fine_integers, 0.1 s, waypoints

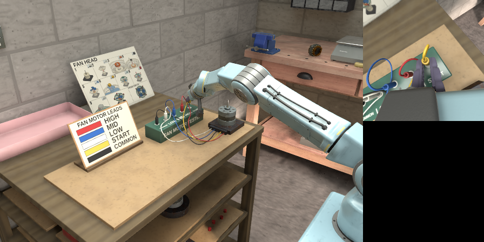R 852 -272 914, 71 -30 -64, -38 -92 1, 12. Base. Camera 18 790 1484, 57 -69 -45, -77 -64 0
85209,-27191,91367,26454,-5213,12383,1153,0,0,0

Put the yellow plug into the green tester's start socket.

85318,-27086,91352,26467,-5214,12378,0,3,-27,1
